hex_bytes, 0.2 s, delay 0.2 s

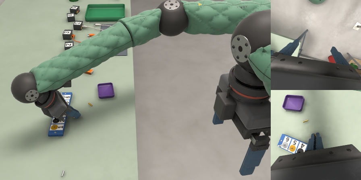R -205 671 686, 50 81 32, 55 0 -84, 4. L 178 402 338, 0 100 0, 17 0 -98, 110. Camera 686, 0 64 77, 100 0 0

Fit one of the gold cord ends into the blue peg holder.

85E80577582B784842FFA7FA800803800800800000
